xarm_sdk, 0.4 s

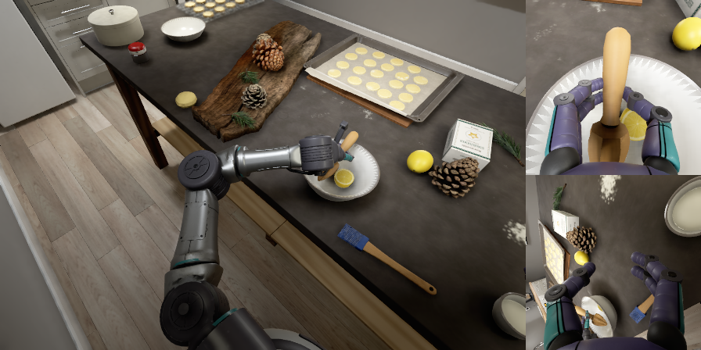R 426 -130 171, 66 14 -74, -63 -43 -64, 34, tips 0 -23 96, 8 22 97, -8 22 97. L 479 235 85, 80 6 -60, 5 -100 -3, 13, tips 0 12 96, 8 -13 96, -8 -11 97. Camera 33 54 556, 43 44 -79, 71 -70 0
right.set_servo_cartesian([425.6, -130.3, 171.0, -139.1, -11.3, -65.5])
right.set_gripper_position(345)
right.move_thumb(0.0, -23.0, 96.1)
right.move_index(7.6, 22.1, 96.9)
right.move_middle(-7.6, 22.1, 96.7)
left.set_servo_cartesian([479.1, 234.7, 84.9, -177.4, -53.4, 1.0])
left.set_gripper_position(128)
left.move_thumb(0.0, 12.1, 95.6)
left.move_index(7.6, -12.8, 96.3)
left.move_middle(-7.6, -10.6, 96.5)

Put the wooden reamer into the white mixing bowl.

right.set_servo_cartesian([425.4, -130.7, 171.3, -139.1, -11.3, -65.5])
right.set_gripper_position(342)
right.move_thumb(0.0, -22.9, 96.1)
right.move_index(7.6, 21.9, 97.0)
right.move_middle(-7.6, 22.5, 96.6)
left.set_servo_cartesian([478.3, 234.5, 66.4, -177.4, -53.3, 1.0])
left.set_gripper_position(2)
left.move_thumb(0.0, -6.8, 85.7)
left.move_index(7.6, 1.6, 90.9)
left.move_middle(-7.6, 2.7, 89.9)
